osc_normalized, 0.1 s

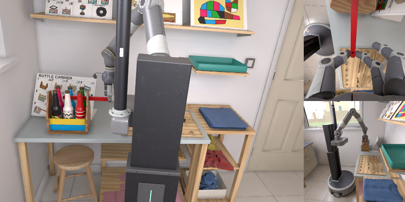R 463 284 226, 5 -1 -100, 99 11 5, 9, tips 0 -22 177, 30 60 178, 0 11 178, -30 60 178. Base. Camera -971 51 814, 92 -2 -38, 1 -100 9

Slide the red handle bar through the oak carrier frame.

[0.000, 0.000, 0.000, 0.000, 0.000, 0.000, 1.00, 0.000, 0.012, -0.005, 0.000, 0.000, 0.000, 0.000, 0.000, 0.000, 0.000, 0.000, 0.000, 0.000, 0.000, 0.000]
